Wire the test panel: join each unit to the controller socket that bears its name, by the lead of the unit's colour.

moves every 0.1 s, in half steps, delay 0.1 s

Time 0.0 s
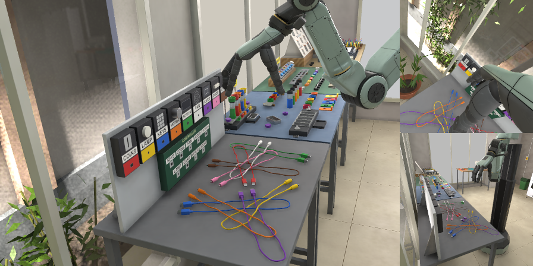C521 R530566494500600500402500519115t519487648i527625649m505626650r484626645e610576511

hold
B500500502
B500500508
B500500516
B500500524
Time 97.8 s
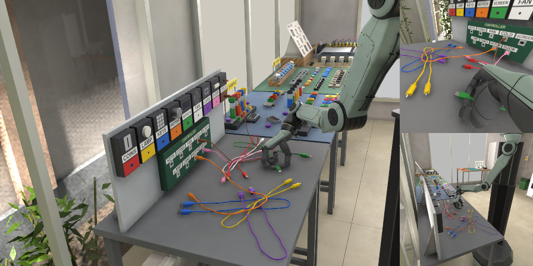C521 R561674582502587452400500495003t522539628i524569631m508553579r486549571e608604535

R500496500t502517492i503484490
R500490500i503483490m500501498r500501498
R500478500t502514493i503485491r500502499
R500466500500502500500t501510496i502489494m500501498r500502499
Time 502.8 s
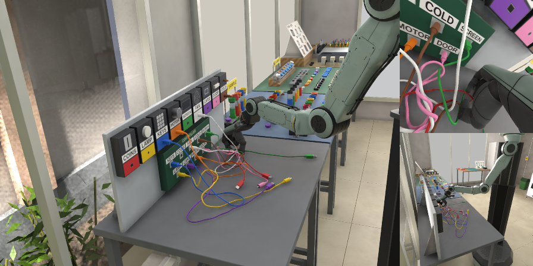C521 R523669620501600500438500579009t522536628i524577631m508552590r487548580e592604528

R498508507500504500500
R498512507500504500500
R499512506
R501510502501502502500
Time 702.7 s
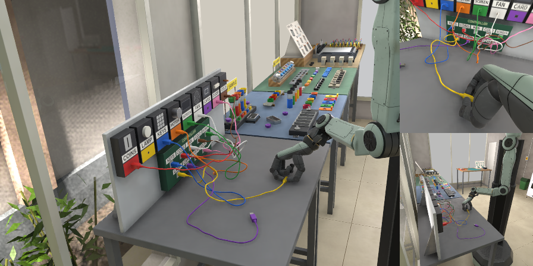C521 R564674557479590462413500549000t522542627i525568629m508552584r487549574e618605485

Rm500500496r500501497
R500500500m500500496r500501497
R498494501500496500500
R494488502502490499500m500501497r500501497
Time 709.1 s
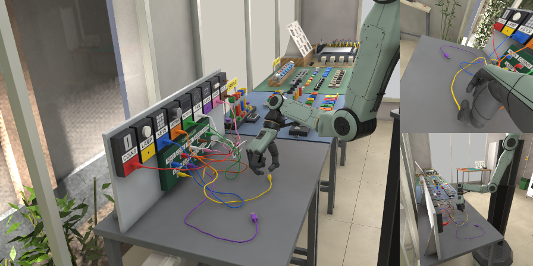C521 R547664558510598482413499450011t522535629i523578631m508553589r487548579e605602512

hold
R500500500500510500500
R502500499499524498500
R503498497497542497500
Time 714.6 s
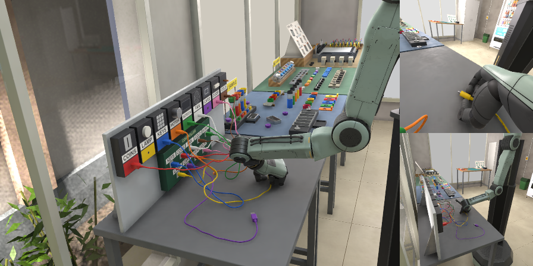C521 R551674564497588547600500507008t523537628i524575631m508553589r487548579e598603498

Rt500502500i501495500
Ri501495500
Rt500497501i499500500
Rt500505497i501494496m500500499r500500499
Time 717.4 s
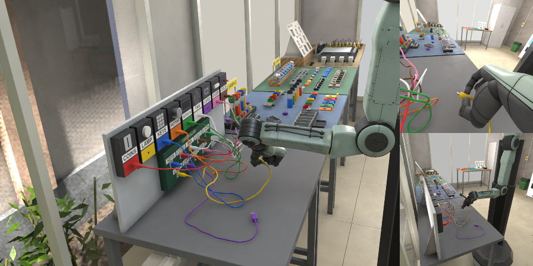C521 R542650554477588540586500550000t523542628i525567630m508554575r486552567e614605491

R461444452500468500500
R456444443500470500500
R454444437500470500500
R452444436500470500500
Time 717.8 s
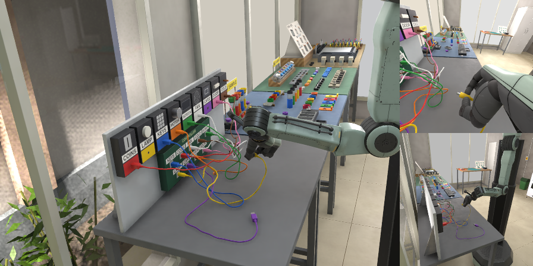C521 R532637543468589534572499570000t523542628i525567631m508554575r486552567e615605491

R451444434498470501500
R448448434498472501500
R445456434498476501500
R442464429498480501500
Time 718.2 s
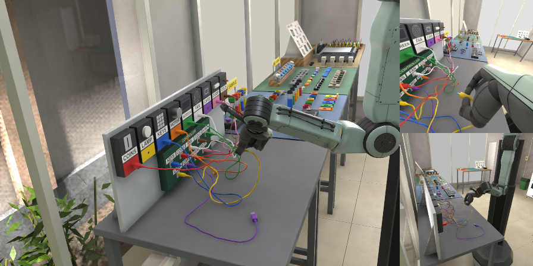C521 R521625528461588526555500584000t522542628i525567631m508554575r486552567e610605490

R440472427500482500500
R437476427500482500500
R437476427498484501500
R435478437498486501500
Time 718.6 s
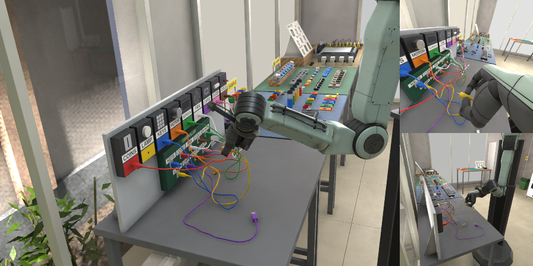C521 R509620513458588521544499590000t522542628i525567631m508554575r486552567e601604487

R428484456497490500500
R419490481
R413496507
R408502527500502500500
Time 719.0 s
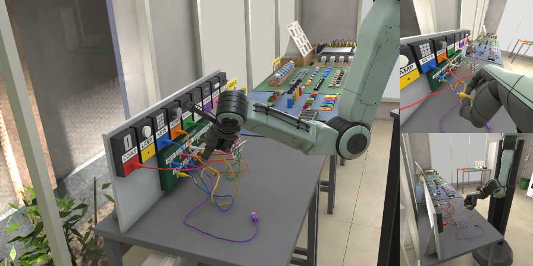C521 R493616503457589518538500593000t522542628i525567631m508554575r486552567e587600483

R407508538499506498500
R411514542496510495500
R418518545495512494500
R429516543496510495500
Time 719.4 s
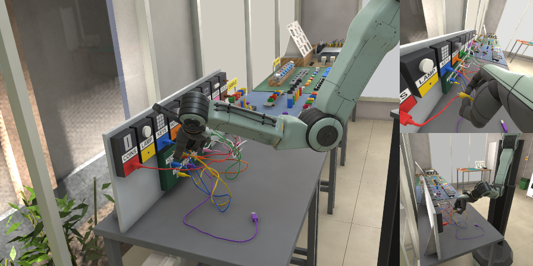C521 R470618511461590519543500590000t522542628i525567631m508554575r486552567e563589483

R444514536497508497500
R459510526499504498500
R476506515t504521488
R489504506
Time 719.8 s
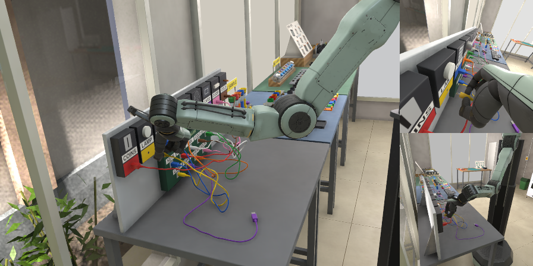C521 R460621518465592519547500588000t522542628i525567631m508554575r486552567e554583485

R497502503t504520489i504481488
Rt504516492i503485491r500500499
Rt503512494i502489494m500501499
Rt503510495i502491495m500500499
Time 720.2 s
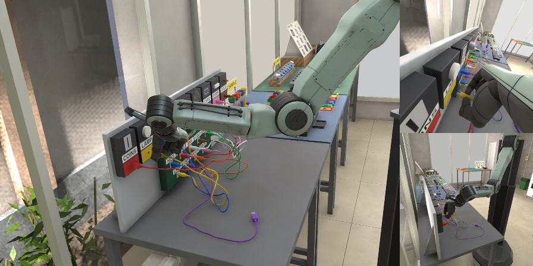C521 R458622518464591519547500588000t523542628i525567631m508554575r486552567e553582485

hold
Rm500500501r500500501
R497500503499498498500
R494500508499496498500
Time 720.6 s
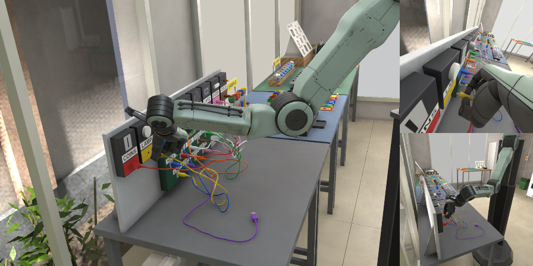C521 R458622519464592519547500588000t524542628i525567631m508555575r486552567e552582486

R489500512499494498500
R486500511
R488500507
R488500505500498500500
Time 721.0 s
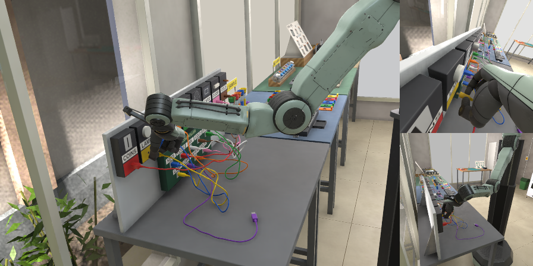C521 R456622521465592517544500590000t524542628i525567631m508555575r486552567e551581487

R490500503
R494498502i502489494m500499500
R494498502500500500500t502513494i502487493
Rt502515493i502485492
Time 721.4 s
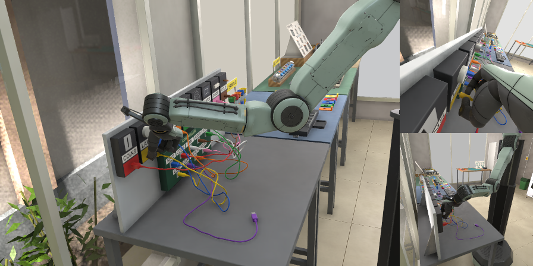C521 R454622521465592517543500590000t524542628i525567631m508555575r486552567e550580487

Rt503517491i503484490
Rt503519490i503481489
Rt504521488i502479486
hold
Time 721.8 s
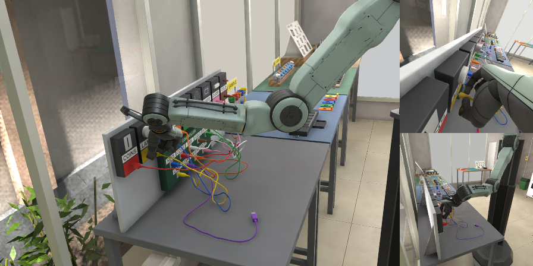C521 R454622521465592517543500590000t523542628i526567631m508554575r486552567e550580487

Ri504480487
Rt504524486i505478485
R497498503500502500500
R493496504500504500500i505478484
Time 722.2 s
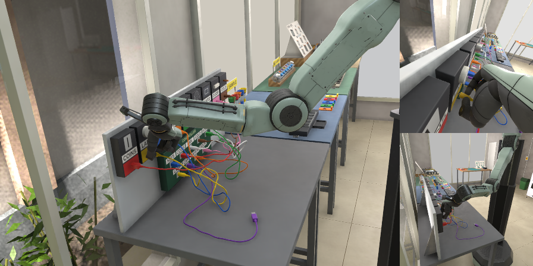C521 R454622521465592517543500590000t523542628i525567631m508554575r486552567e549579487

R488496505500506500500t505524485
R485496504500508500500
R481496505500506500500
R477496506
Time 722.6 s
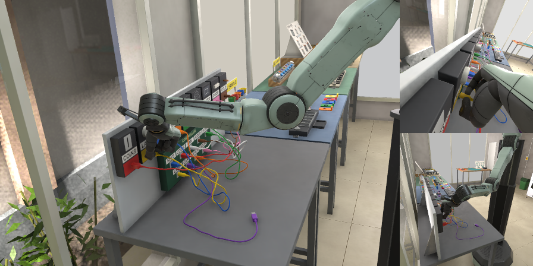C521 R453621521466592519548500588000t522542628i525567631m508554575r486552567e546576487

R479498507498502501500
R481498505t504523486i505477483
hold
R481498505
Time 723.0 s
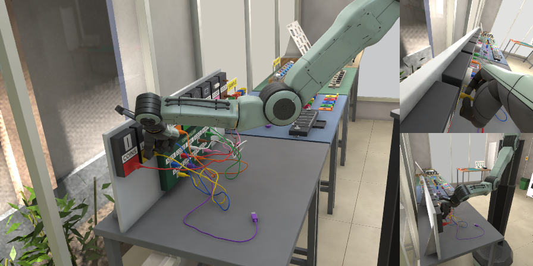C521 R452621522466592519549500587000t521542628i525567631m508554575r486552567e544575487

hold
hold
R484500503t505521488i505477485
R488498502t505518491i504481488
R494500502t504513493i503485491
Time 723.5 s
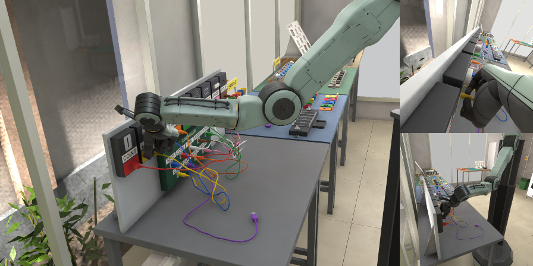C521 R452621522466592519549500587000t520543628i524567631m508554575r486552567e544575487

R500500503t504511495i503487493
R503500500t503509496i502489494
R503500500t502508496i500490494
Ri499491494
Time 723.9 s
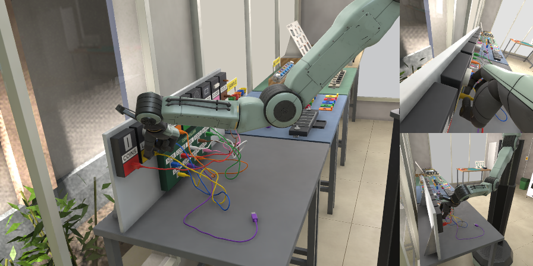C521 R452621522466592519549501587000t522542629i527567632m508554575r486552567e546576487

Rt501505498i500494497
Rt501503499i501497498m500500501
Rm500500502r500499502
Rt501503499i501497499r500499501
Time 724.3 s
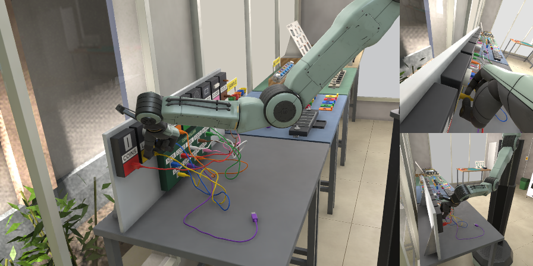C521 R452621522466592519549500587001t521541629i525567631m508554576r486552567e546576487

Rt500501500i500499500m500500499
Rt499500500i499500500r500501499
Rt500499500
Ri500501500
Rt500499500
Rt500497500i500503500
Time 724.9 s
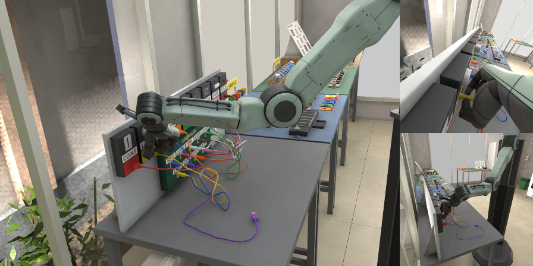C521 R452621522466592518549500587003t522539629i524568632m508554575r486552568e546576487

Rt500493501i499509499m500499504r500498503
Rt500490501i498513499m500499507r501497507
Rt501493499m500501508r501497508
Rt501497499m500500507r500499507
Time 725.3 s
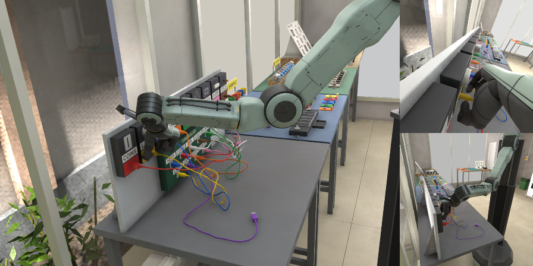C521 R452621522466592518549500587016t521531630i523579631m508553581r486549573e546576487

Rt501501500i500501500m500499506r500500505
Rt500502500m500499505r500500503
hold
R502500499
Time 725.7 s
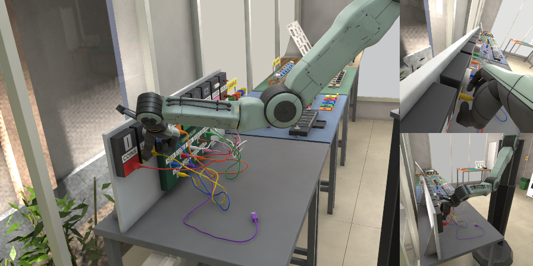C521 R452621522466592519549500587017t522531629i523582631m508552589r487549579e546576487

R506496498r500500501
R512492495
R521484491
R533478483
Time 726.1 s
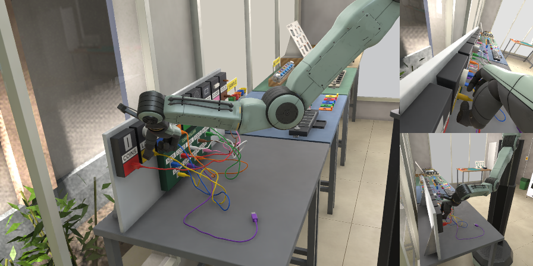C521 R454620521466592518549500587017t522531629i523582631m508552589r487549580e547577487

R548476473502496499500
R563484464502494499500
R577496455501490502500
R585508449501486502500
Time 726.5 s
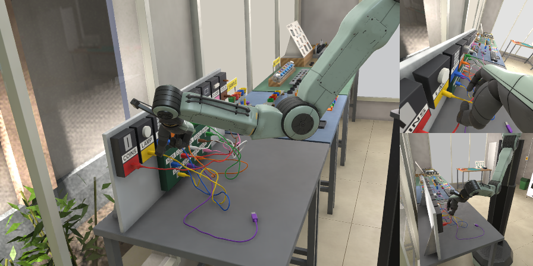C521 R466615514465592518545500589017t522531629i523582631m508552589r487549580e556585484

R589520450501488502500
R588530453501490502500
R586546460503494503500
R584558464503500503500
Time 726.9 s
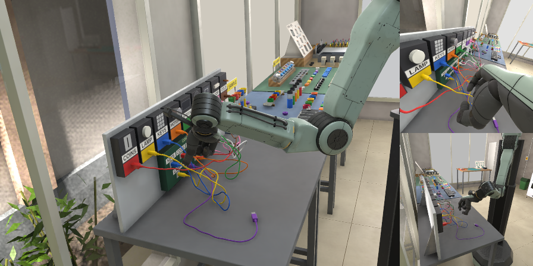C521 R488622503461591516537500593017t522531629i523582631m508552589r487549580e582598482

R583562468503502503500
R582564471501502504500
R582566474500504503500
R581566475501506502500
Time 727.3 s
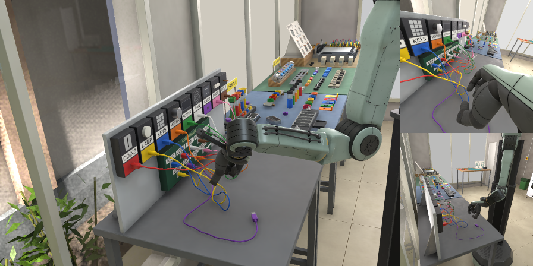C521 R506636496458589518539500592017t522531629i523582631m508552589r487549580e601603485

R574568483501510502500
R566570492501516502500
R561572502500524500500
R554574510499528498500
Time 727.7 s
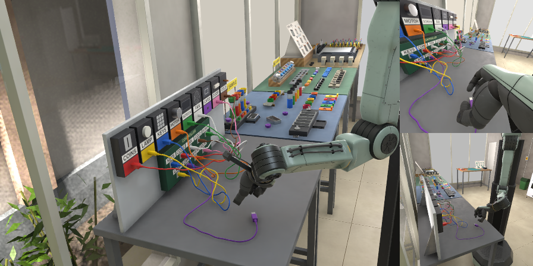C521 R521651494459588524550499587017t522531629i523582631m508552589r487549580e611605488

R544570510499528498500
R535560508499524498500
R522542505499516498500
R510524502499510498500
